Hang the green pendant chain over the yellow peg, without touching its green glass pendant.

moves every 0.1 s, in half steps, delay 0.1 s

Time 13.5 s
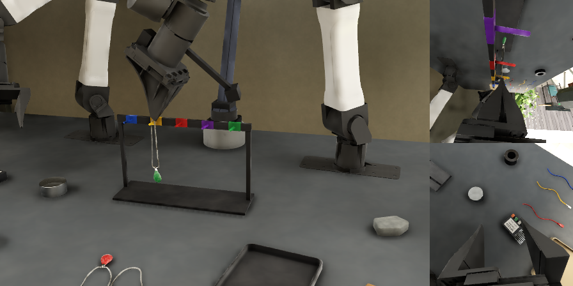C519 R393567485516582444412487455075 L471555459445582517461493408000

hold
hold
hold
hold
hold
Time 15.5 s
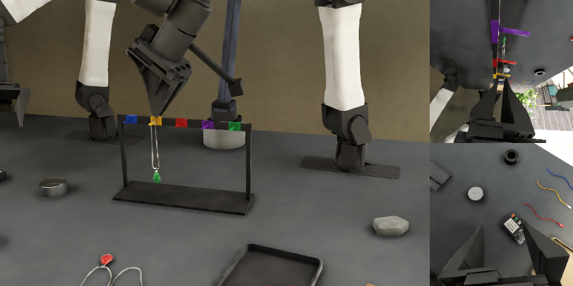C519 R393567485516582444412487455075 L474551459445582516462492408015

L543440489500500500540
L540450489500500500530
L533462490
L519478494
L509488498
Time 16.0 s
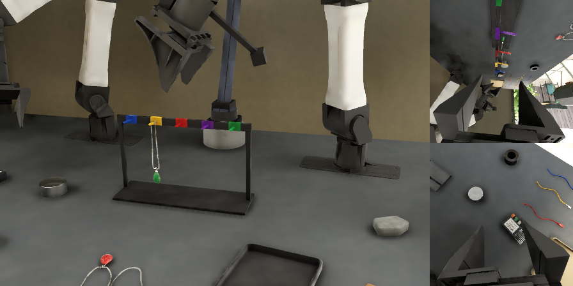C519 R393567485516582444412487455075 L483539456446583516462492408075

hold
hold
hold
hold
hold
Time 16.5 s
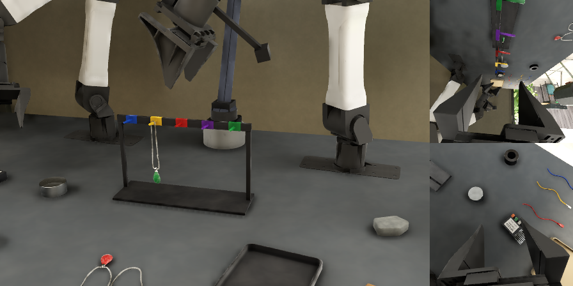C519 R393567485516582444412487455075 L483539456446583516462492408075

hold
hold
hold
hold
hold
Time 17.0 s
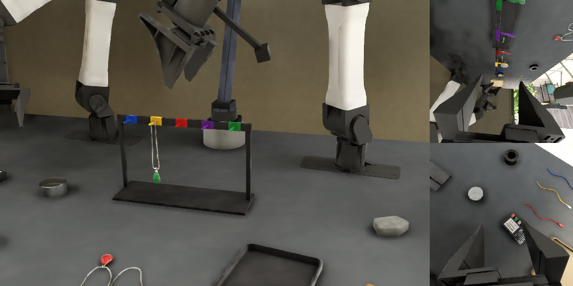C519 R393567485516582444412487455075 L483539456446583516462492408075

done
